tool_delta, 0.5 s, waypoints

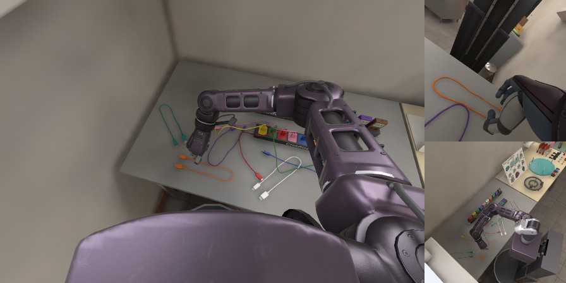R -35 558 229, -1 100 -3, -43 -3 -90, 16, tips 14 20 90, 14 60 91, 5 37 62, -8 34 55, -18 33 50. Base. Head 0 63. Camera 1431, 0 89 45, 100 0 0

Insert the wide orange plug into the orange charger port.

R411558532500500477501t500500500i500500500m500500500r500500500l500500500 E501500
